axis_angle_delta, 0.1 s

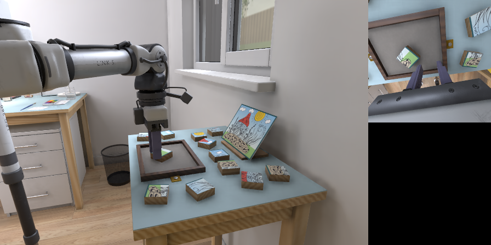R 577 -154 794, 0 -1 -100, 4 -100 1, 36. Base. Camera 504 -657 1013, 27 92 -28, 96 -29 -2

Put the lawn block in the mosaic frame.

position: 1.0 2.2 0.2; rotation: -0.16 0.17 0.97 12.5; gripper: 5.8
base: 0.0 0.0 0.0
